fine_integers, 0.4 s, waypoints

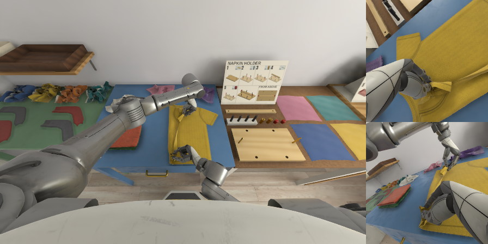R 361 44 819, -1 88 -48, 100 1 0, 0, tips 17 43 133, 18 60 134, 7 48 68, -11 46 61. L 654 -1 823, 0 61 -79, -1 79 61, 0, tips 20 -55 130, 27 -64 137, 6 -57 135, -12 -53 131. Base. Head 0 54. Camera 128 -1 1450, 58 0 -81, 0 -100 0
36085,4438,81861,-15536,-15738,-9236,0,1738,4278,13290,1835,6016,13422,720,4838,6785,-1147,4649,6051,65380,-80,82267,144,-29747,-10099,0,1967,-5513,12987,2697,-6398,13698,563,-5720,13459,-1164,-5269,13136,0,0,0,14,9432

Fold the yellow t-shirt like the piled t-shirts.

36046,4586,82222,-14872,-15063,-9819,41,1837,5573,12788,2002,4771,12946,712,4821,6849,-1150,4656,6053,65317,-293,82206,140,-29325,-11156,0,2270,-8120,11374,2059,-3579,12410,577,-4605,12940,-1165,-5262,13137,2,4,3,5,9432
